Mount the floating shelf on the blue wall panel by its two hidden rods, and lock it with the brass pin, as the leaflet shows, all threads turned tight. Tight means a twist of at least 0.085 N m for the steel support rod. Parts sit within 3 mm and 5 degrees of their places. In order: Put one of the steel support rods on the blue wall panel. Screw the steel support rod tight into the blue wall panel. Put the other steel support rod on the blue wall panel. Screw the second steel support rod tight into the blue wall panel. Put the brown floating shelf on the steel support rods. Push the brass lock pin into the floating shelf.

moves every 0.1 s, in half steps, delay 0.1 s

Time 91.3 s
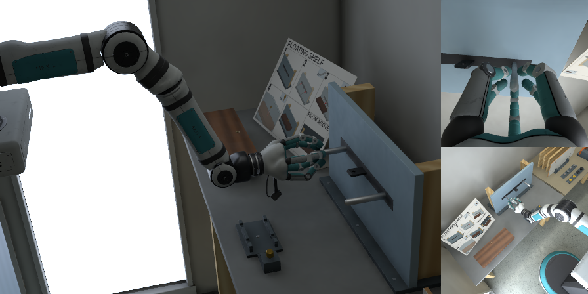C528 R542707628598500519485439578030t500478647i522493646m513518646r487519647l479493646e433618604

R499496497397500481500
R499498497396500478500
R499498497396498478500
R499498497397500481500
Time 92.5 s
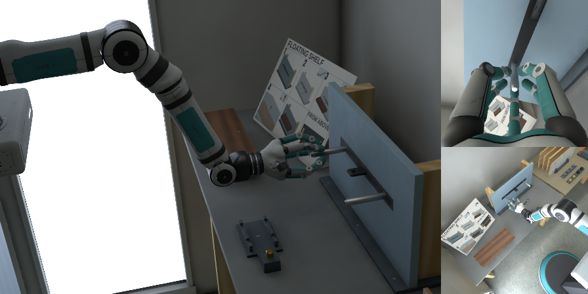C528 R542707628598501519489582556029t500478647i522493646m513518646r487519647l479493646e432618604

R499496497503500499500t500508500i493502500m496494500r504494500l507503500
R499496497504500499500t500508500i490503500m494492500r506492500l510503500
R497498497506500502500i495502500m497496500r503496500l505502500
R497498497512500502500t500504500i495502500m497496500r504495500l505502500
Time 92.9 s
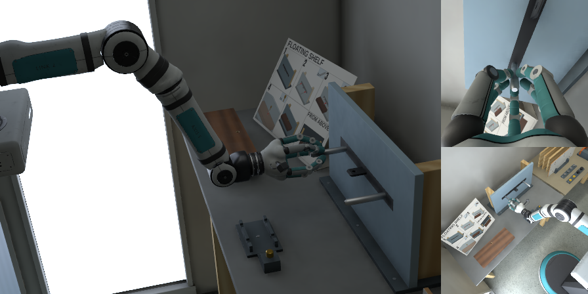C528 R542707628598500519489581558015t500485647i515495647m509513647r491513647l486495647e432618604

R498498499522500505500t500505497i493502496m496495496r504494496l507502496
R498498499550500509500t500511493i484505490m490487490r510486490l516505490
R499498497581500515500t500515490i480507485m487483486r512483485l521506485
R497498497597500519500t500513492i482506488m489485488r510485488l517505488
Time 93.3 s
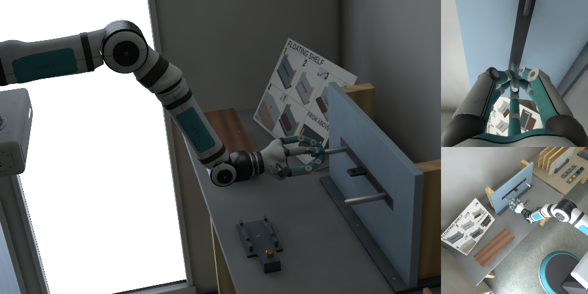C528 R542707628598500519485561578011t500487646i513495646m508511646r492511646l488496646e433618604

R497498497600500521500t500514491i481507487m488484487r511484487l519505487
R494498498603500519500t500516490i479508485m486482485r513482485l521506485
R494498498603500519500i478508484l522506484
R494498498602500521500t500517489i477508483m485482484r513481484l523506484
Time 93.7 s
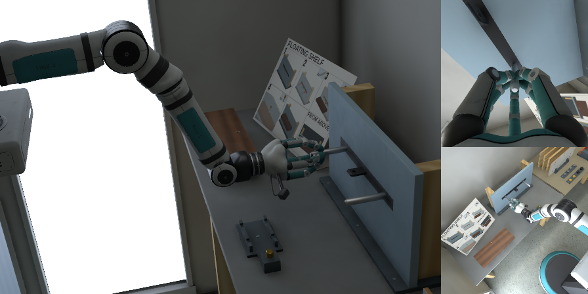C528 R542707628598500519481488598010t500487646i512496646m508510646r493510646l488496646e433618604

R494498498602500521500
R494498498603500519500
R494498498601500519500
R494498498600500521500
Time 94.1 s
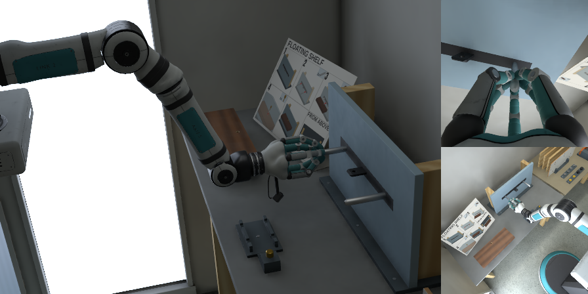C528 R542707628598500519488422561010t500487646i512496646m508511646r492510646l488496646e433618604

R494498498602500521500
R494498498603500519500
R494498498603500519500
R494498498603500519500
